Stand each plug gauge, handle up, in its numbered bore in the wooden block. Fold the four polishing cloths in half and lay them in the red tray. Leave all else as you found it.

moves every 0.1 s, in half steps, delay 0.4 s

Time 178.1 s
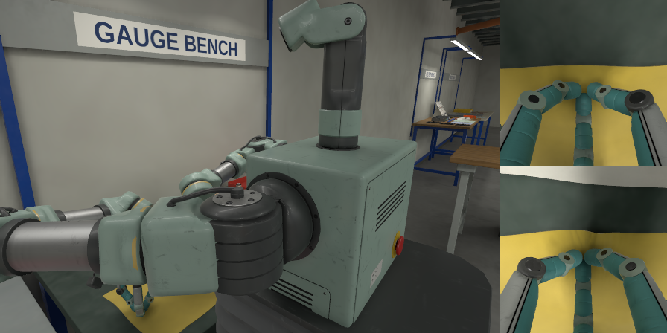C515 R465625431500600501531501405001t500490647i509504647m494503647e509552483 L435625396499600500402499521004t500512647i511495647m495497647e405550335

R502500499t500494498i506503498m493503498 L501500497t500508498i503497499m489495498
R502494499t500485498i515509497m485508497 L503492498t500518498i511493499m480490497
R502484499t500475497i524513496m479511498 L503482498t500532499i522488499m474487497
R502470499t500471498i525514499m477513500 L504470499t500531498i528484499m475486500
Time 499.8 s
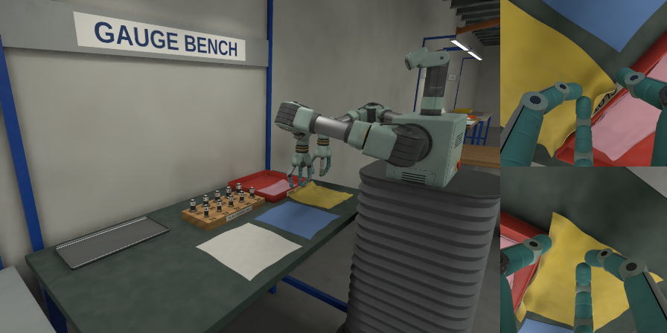C515 R592609615500600501574501433028t500453647i509505647m491505647e659534631 L558609573500600501407500463029t500547646i509495647m491495647e536526510

R521498470 L518498483500546500500e504490502
R522498471 L518498483500548500500
R518496473 L517498482498548501500
R520498475e503498501 L517498482500548500500
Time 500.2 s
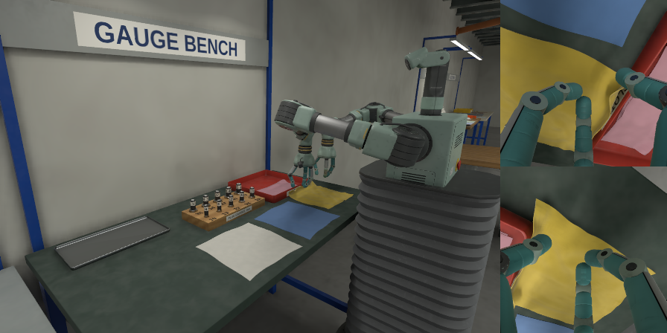C515 R596609610500600501574501433028t500453647i509505647m491505647e661534631 L561609570500600501401500489029t500547646i509495647m491495647e536525509

R516496477e503496501 L517498482500548500500
R515498478e503496501 L517498482500548500500
R513498480 L517498482500548500500
R512498482 L515498483500546500500
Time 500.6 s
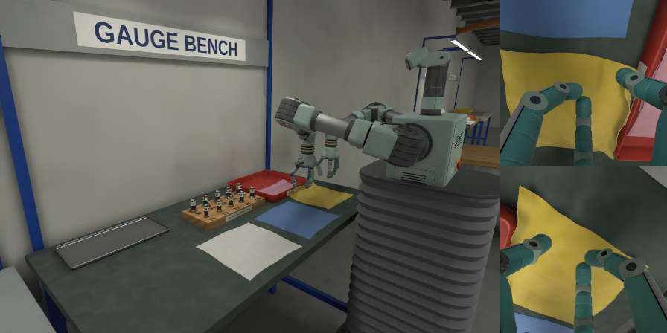C515 R600609606500600501574501433028t500453647i509505647m491505647e663534632 L563609568500600501401500515029t500547646i509495647m491495647e536523508

R510498486 L513496484500542500500
R508496487 L513496487500536500500
R508498490 L511498488500530500500
R506498491 L509498489500524500500
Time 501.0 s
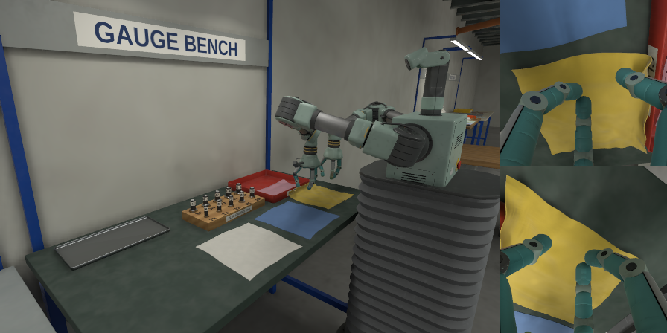C515 R602609602500600501574501433028t500453647i509505647m491505647e663533632 L566609565500600501409500541029t500547646i509495647m491495647e536522508

R504498492 L506498491500518500500
R503498493 L506498494500512500500
L504498495
L502498496
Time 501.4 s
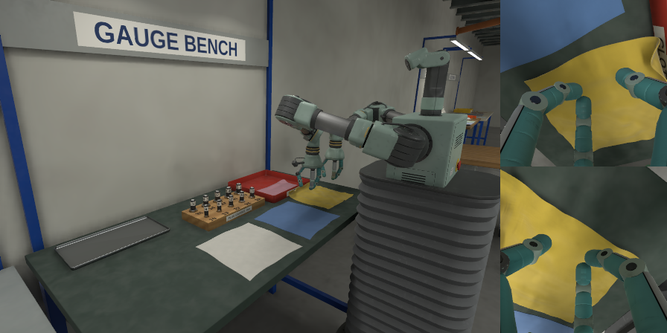C515 R603609601500600501574501433028t500453647i509505647m491505647e664533632 L568609564500600501420500560029t500547646i509495647m491495647e536521507

hold
hold
R501504497 L501504497500502500500
R502512496500502500500 L499512498
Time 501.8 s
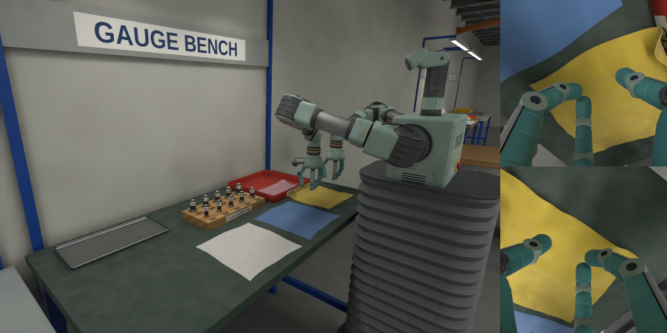C515 R604609600500600501574501433028t500453647i509505647m491505647e664533632 L568609563500600500425500566029t500547646i509495647m491495647e536521507

R502526496 L499526498500504500500
R499536496500504500500 L497538499500504500500
R499544496500504500500 L497546499500506500500
R499546496499506498500 L497548499
R501542494 L497542499500504500500
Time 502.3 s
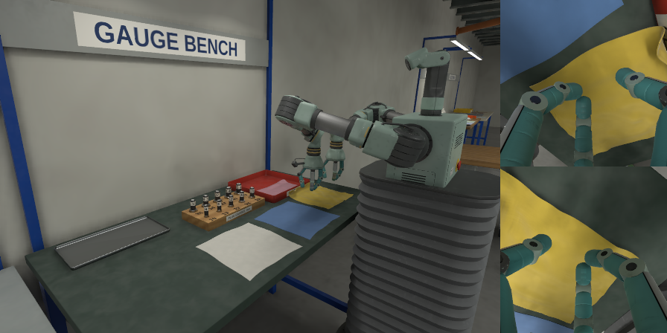C515 R604610600500600501574500433028t500453647i509505647m491505647e664533632 L569610563500600500426500567029t500547646i509495647m491495647e536521508

R501534494 L498534497
R501524497500502500500 L499524498500502500500
R501520497 L501520497
R501518497 L501518497
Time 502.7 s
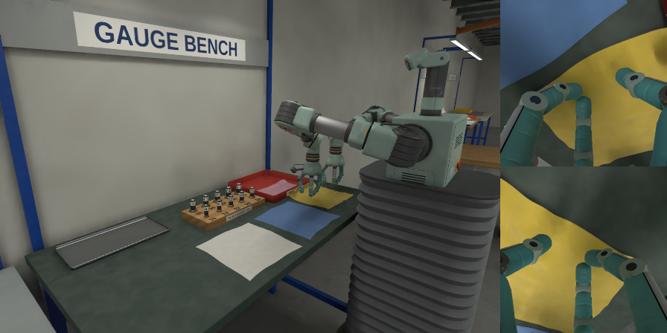C515 R604617599500600500572500431028t500453647i509505647m491505647e662538632 L568617563500600500428500569029t500547646i509495647m491495647e536526509

R501518497 L501518497
R501516497 L501516497
R502514499 L502514499
hold
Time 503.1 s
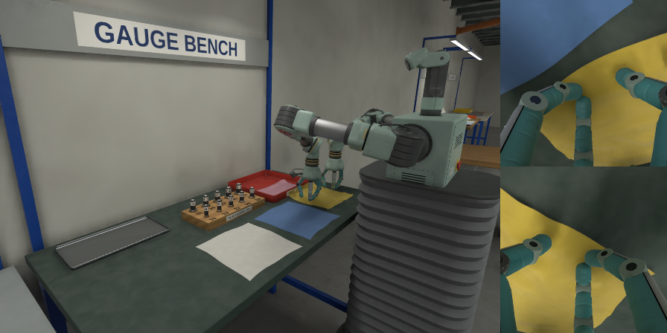C515 R604623599501600500571499430028t500453647i509505647m491505647e661542632 L568623563500600500429501570029t500547646i509495647m491495647e535530510

hold
hold
Lt500486501
hold
